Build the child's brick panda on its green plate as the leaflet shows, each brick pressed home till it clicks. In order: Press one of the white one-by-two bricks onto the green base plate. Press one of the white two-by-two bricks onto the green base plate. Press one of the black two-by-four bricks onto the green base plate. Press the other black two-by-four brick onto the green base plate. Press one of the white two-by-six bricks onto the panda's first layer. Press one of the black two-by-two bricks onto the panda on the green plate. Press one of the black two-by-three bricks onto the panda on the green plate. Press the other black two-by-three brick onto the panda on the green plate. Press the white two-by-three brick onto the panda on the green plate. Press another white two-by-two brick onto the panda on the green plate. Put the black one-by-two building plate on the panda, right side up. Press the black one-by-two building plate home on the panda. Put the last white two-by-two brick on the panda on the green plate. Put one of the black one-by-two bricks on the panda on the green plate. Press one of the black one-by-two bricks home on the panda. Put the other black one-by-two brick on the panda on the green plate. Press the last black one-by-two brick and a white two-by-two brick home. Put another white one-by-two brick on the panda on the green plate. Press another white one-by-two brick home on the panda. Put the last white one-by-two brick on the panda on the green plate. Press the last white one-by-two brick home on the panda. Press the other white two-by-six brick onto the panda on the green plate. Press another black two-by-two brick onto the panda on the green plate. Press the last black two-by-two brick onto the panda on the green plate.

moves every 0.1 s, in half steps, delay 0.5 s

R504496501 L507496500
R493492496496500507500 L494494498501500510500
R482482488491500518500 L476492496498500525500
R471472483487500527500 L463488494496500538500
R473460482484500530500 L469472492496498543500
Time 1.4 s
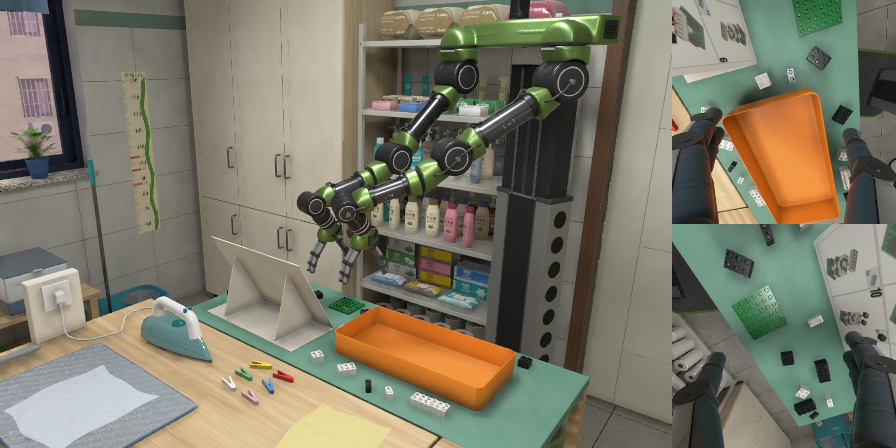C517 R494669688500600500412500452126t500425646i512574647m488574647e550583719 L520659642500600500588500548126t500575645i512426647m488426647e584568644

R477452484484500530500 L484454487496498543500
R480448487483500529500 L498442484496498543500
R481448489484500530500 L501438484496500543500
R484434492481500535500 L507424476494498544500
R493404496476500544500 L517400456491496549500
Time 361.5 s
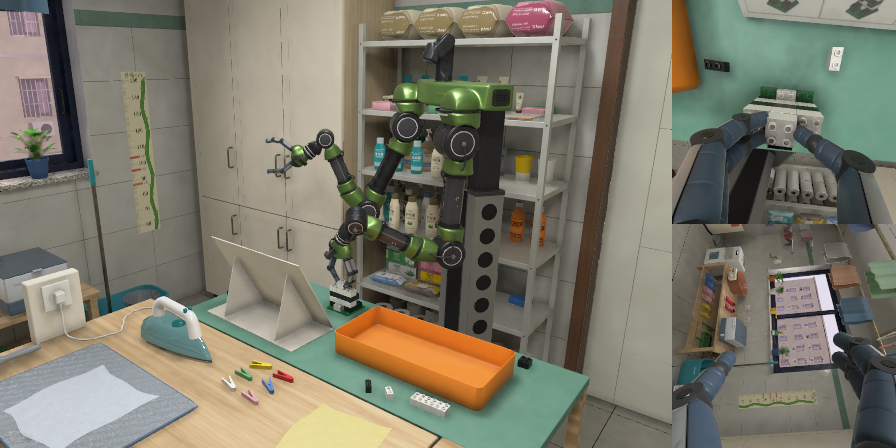C517 R434594798400500501500400500107t500437646i512561647m488561647e533651797 L504684686503600494426506567025t500517643i512476646m488476646e595658689

Lt500501500i500498500m500498500
L503498499t500502500i500497500m500497500
Lt500503499i500497499m500497499
L503496499t500503500i500497500m500497500
L503486499i500498500m500498500
L500472500t500504501
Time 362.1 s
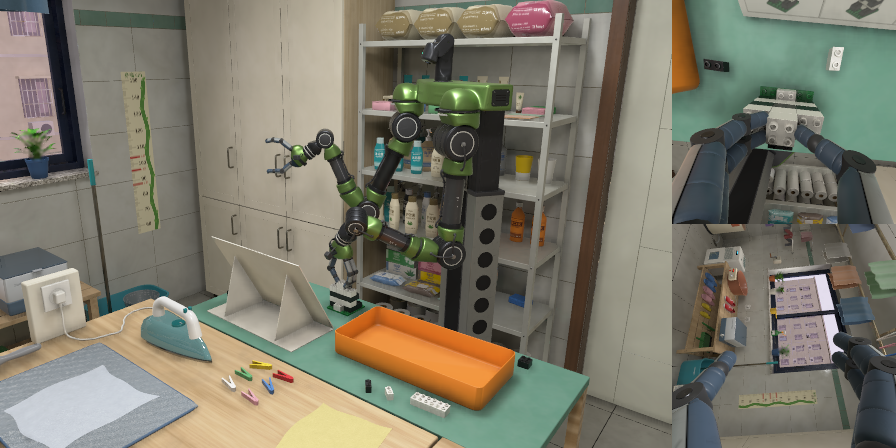C517 R434594798400500501500400500107t500437646i512561647m488561647e533651797 L504684685503600495426506567027t500519643i512475647m488475647e595658689

L500462500t500505502
L500458500t500505502
L503470499t500504501
L503484499
Lt500502500
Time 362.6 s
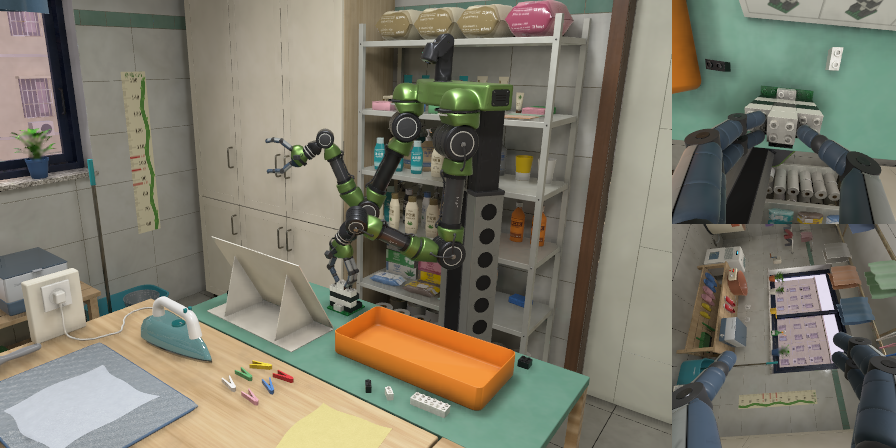C517 R434594798400500501500400500107t500437646i512561647m488561647e533651797 L504682685503600495426506567035t500523643i512471647m488471647e595658689

hold
hold
hold
R503494499 L503494499
R503484499e500486500 L503484499e498486499
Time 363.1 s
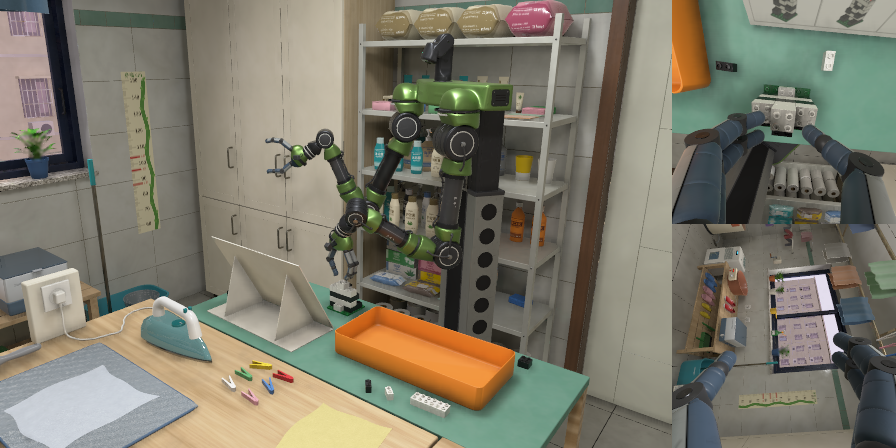C517 R434594798400500501500400500107t500437646i512561647m488561647e533651797 L504676685503600495426506567041t500529645i512471647m488471647e592658689

R503472499e500472500 L502472501e500472500
R503460499e503458499 L500460500e500458500
R503450499e498452499 L503452499e498452499
R503440499e490446501 L503442499e494450498
R503438499e490446501 L503440499e494450498
R502444501e494448501 L500444500e496450499
R502450501e500450500 L502448501e497450501
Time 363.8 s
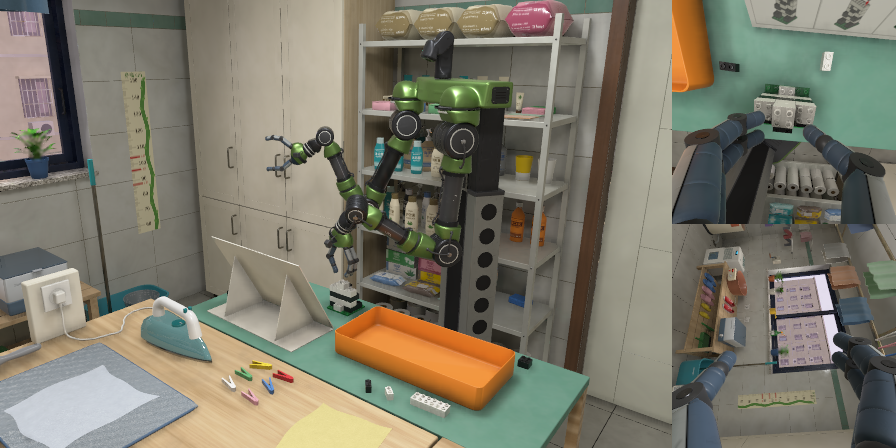C517 R434591798400500501500400500107t500437646i512561647m488561647e533648797 L504672685503600495426506567041t500530645i512471647m488471647e592656689

R503450499e500450500 L503450499e498450499
R503448499e498450499 L503448499e498450499
R503448499e500450500 L503450499e498450499
R503448499e500450500 L503450499e498450499
R503448499e500450500 L502448501e498450499
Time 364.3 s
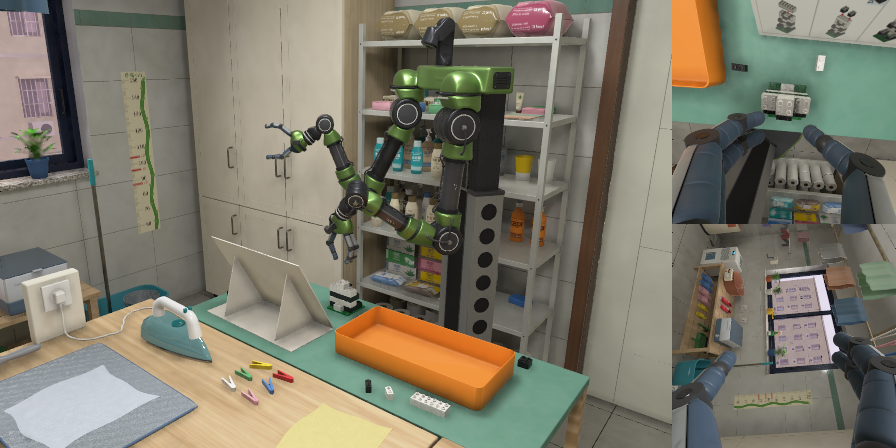C517 R434578798400500501500400500107t500437646i512561647m488561647e531637797 L504660685503600495426506567041t500530645i512471647m488471647e591645689

R504450501e500450500 L502450501e498450499
R504448501e500450500 L502450501e498450499
R503448499e500450500 L503450499e498450499
R503448499e498448499 L503448499e498450499
R503450499e500450500 L503450499e498450499
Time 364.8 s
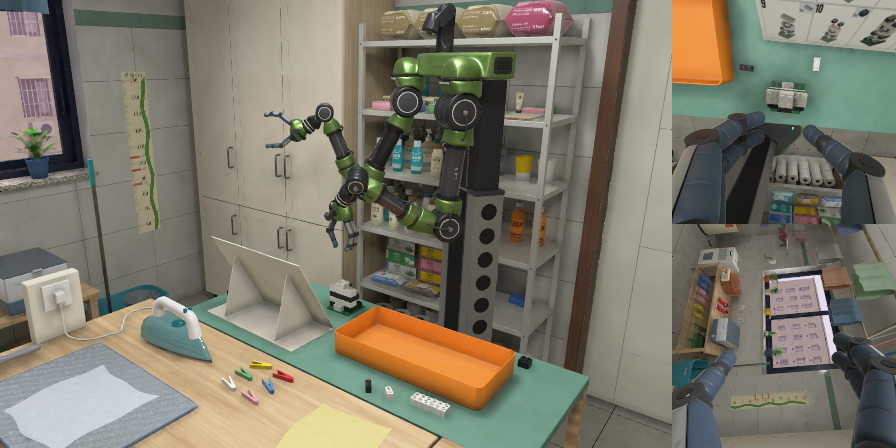C517 R434566798400500501500400500107t500437646i512561647m488561647e531623797 L504648685503600495426506567041t500530645i512471647m488471647e591632689

R503450499e500452500 L503452499e498450499
R503450499e500452500 L503452499e498450499
R503452499e502452501 L503452499e498450499
R503450499e500450500 L503450499e498450499
R503450499e500450500 L503450499e498450499
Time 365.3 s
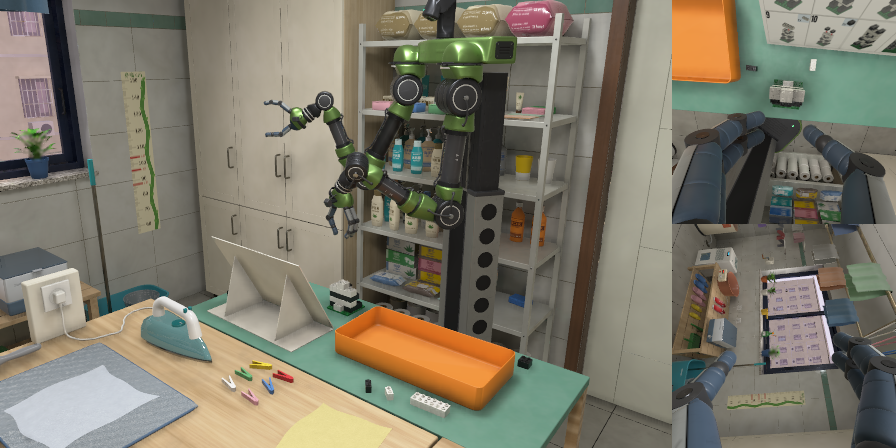C517 R434556798400500501500400500107t500437646i512561647m488561647e531615797 L504638685503600495426506567041t500530645i512471647m488471647e591623689

R503454499e504452501 L503454499e500450500
R504464501e513458499 L502464501e504452501
R504476501e512470501 L502476501e503466499
hold
L503496499
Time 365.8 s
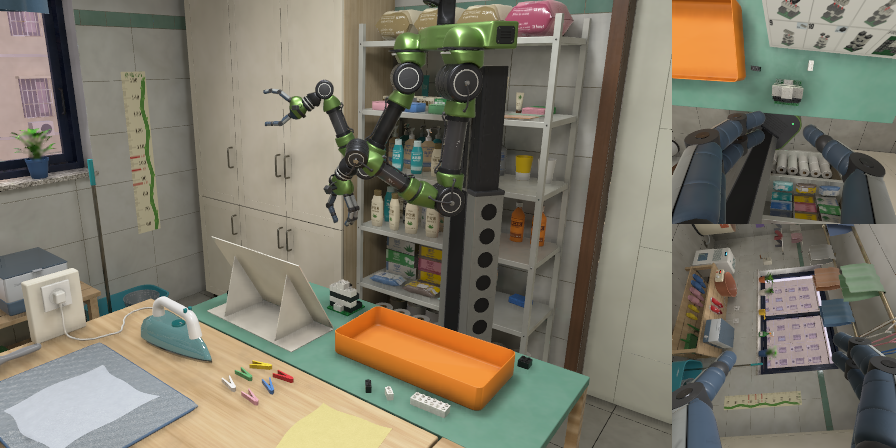C517 R434545798400500501500400500107t500437646i512561647m488561647e531604797 L504627685503600495426506567041t500530645i512471647m488471647e591612689

hold
hold
hold
hold
L509524487503520499500t500506501i500494500m500494500
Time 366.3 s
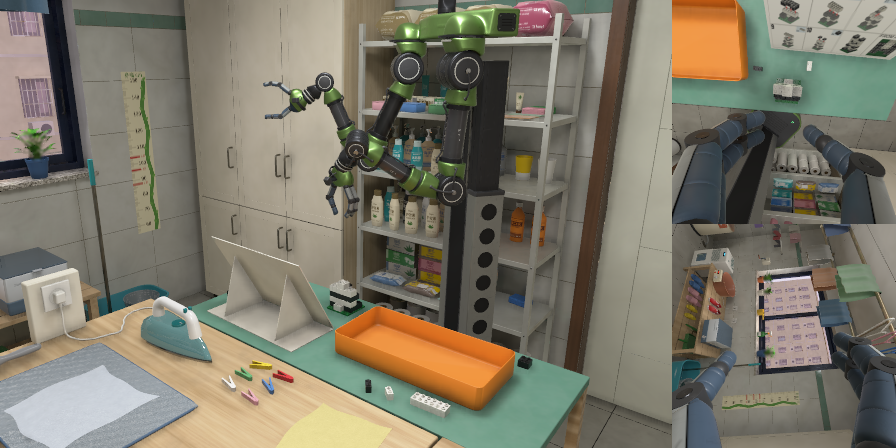C517 R434539798400500501500400500107t500437646i512561647m488561647e534596797 L504621685503600495426506567041t500530645i512471647m488471647e592603689

L514556471503542499500t500507501i500493500m500493500
L522594452504568498500
L526618440506584499500
L529630435506594502500
L530634433504600505500
L530636433497600512500
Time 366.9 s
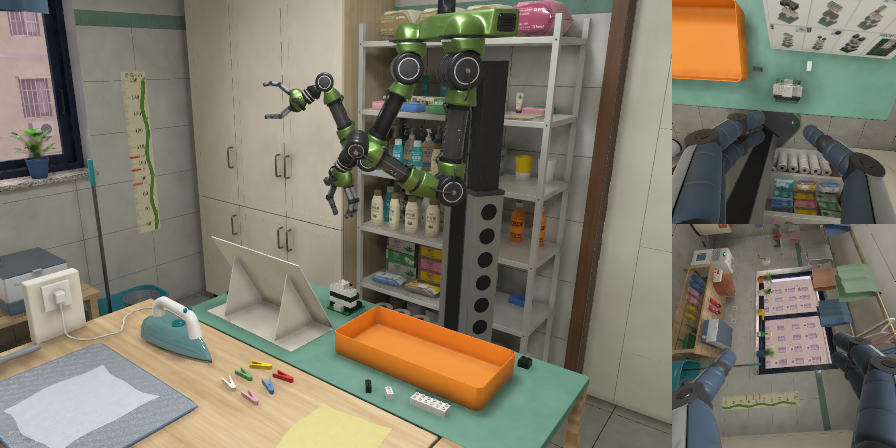C517 R434539798400500501500400500107t500437646i512561647m488561647e533596797 L504622685503600495428506569043t500531645i512470647m488470647e592603689

L532636435491600521500
L532636435489600519500
L531636439489598509500
L525638445493586496500
L518636455498570484500
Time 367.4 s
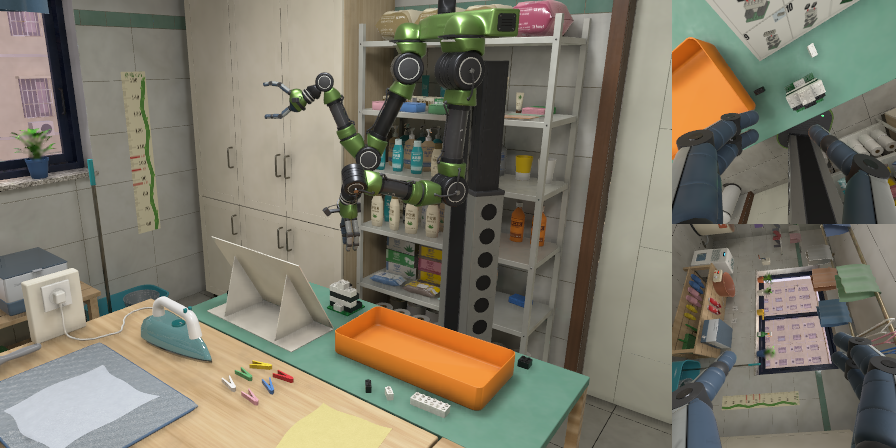C517 R434539798400500501500400500107t500437646i512561647m488561647e533596797 L510648672501600497482503598055t500536646i512465647m488465647e592603688

L508618469503546481500
L504592486505524482500
R502498501 L504554498503508488500
L504522501
hold
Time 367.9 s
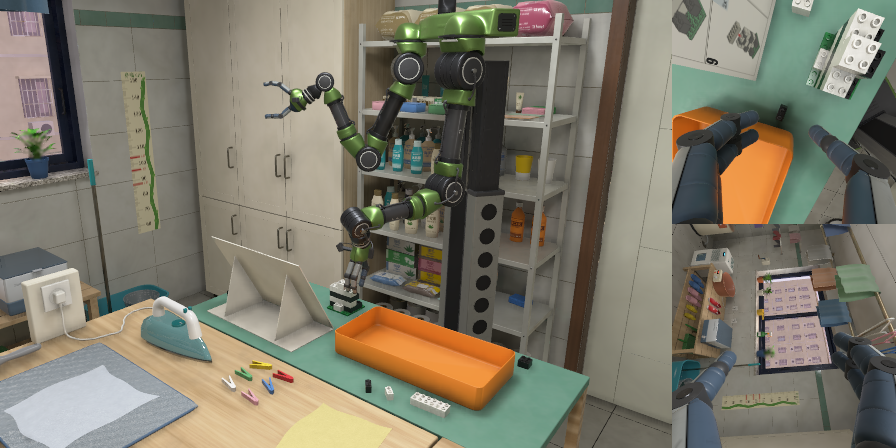C517 R434539798400500501500400500107t500437646i512561647m488561647e533596797 L516679658489599496553509584055t500536646i512464647m488465647e587602685

L504498501500500500500
hold
L500500500t500495500i500504500m500504500
L500512500i500505500m500505500
L502526501t500494500i500505500m500505500
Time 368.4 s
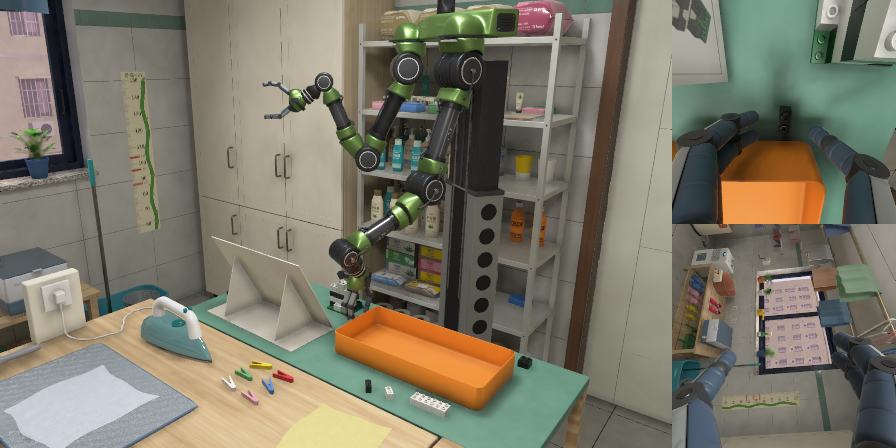C517 R433539798400500501500400500107t500437646i512561647m488561647e533596797 L517698654500600500570500571055t500536646i512464647m488465647e571599676

L504530501t500494500i500505500m500505500
L504526501t500494500i500505500m500505500
L504516501t500494500i500505500m500505500
Lt500494500i500505500m500505500
Lt500494500i500505500m500505500
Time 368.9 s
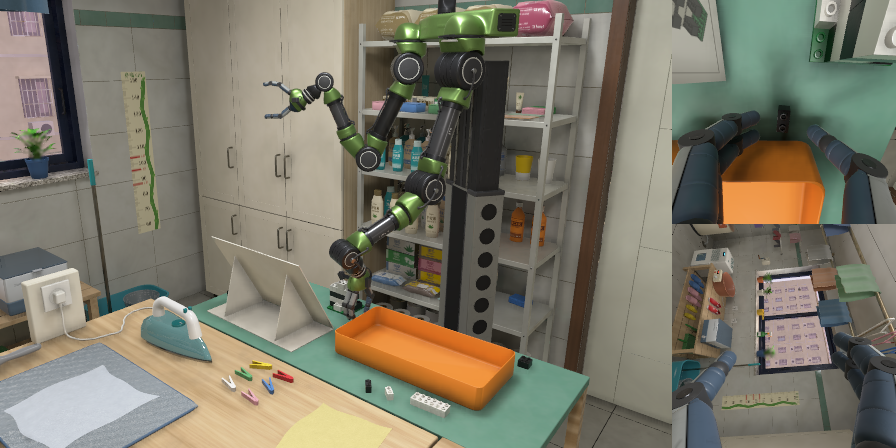C517 R434539798400500501500400500107t500437646i512561647m488561647e533596797 L517698654500600500570500571049t500533646i512467647m488467647e571599676

Lt500494500i500505500m500505500
Lt500494500i500505500m500505500
Lt500494500i500505500m500505500
Lt500494500i500505500m500505500
Lt500494500i500505500m500505500
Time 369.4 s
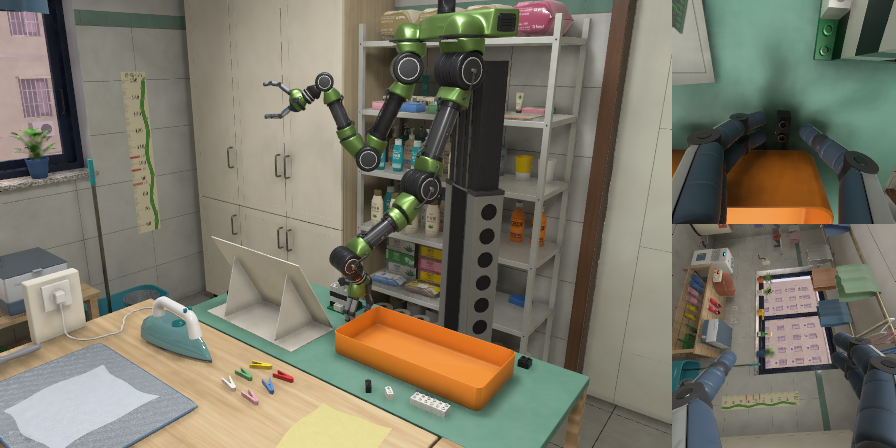C517 R434539798400500501500400500107t500437646i512561647m488561647e533596797 L518704654500600500570500571034t500525646i512474647m488474647e567597674

Lt500494500i500505500m500505500
Lt500494500i500505500m500506500
Lt500496498i500503499m500503499
Lt500490495i500507497m500507497
Lt500485492i500511495m500511495
